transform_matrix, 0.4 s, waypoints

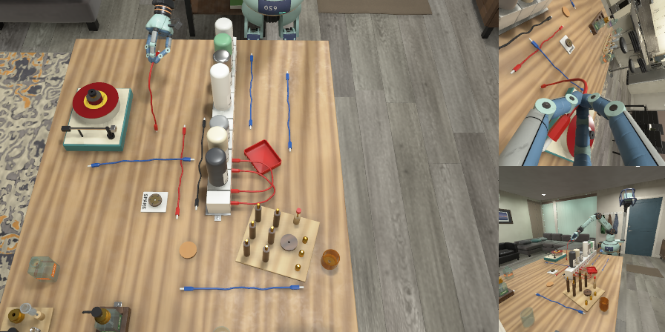R 587 -450 298, 85 -20 -50, 6 -89 45, 0, tips 0 -6 147, 1 3 146, -8 6 147. Base. Camera 1701 -129 1469, -50 0 -87, 1 100 0
matrix: 0.531 0.056 0.845 0.587 0.406 -0.893 -0.196 -0.450 0.743 0.448 -0.497 0.298; gripper: 0.000; thumb: 0.000 -0.006 0.147; index: 0.001 0.003 0.146; middle: -0.008 0.006 0.147
base: 0.000 0.000 0.000

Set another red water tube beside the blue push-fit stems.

matrix: 0.413 -0.008 0.911 0.588 0.437 -0.876 -0.206 -0.423 0.799 0.483 -0.358 0.399; gripper: 0.060; thumb: 0.000 0.031 0.114; index: -0.036 -0.021 0.097; middle: 0.035 -0.021 0.097
